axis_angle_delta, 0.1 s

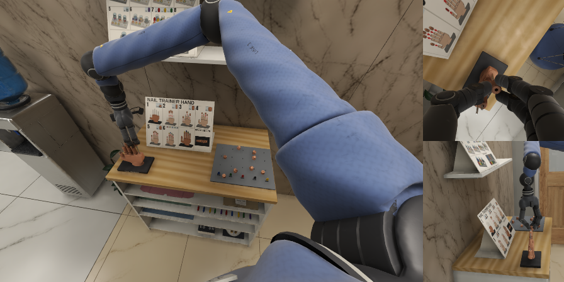R 820 46 195, -7 1 -100, -99 9 7, 4, tips 0 -14 176, 15 11 178, -15 14 178. Head -26 43. Camera 133 -39 744, 65 -32 -69, -43 -90 0

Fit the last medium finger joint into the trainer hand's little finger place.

position: 0.1 -0.1 -0.6; rotation: 0.77 -0.53 -0.36 0.1; gripper: 0.0; thumb: 0.0 0.5 -0.2; index: 0.0 -0.3 -0.2; middle: 0.0 -0.5 -0.2
head: 0.1 0.0
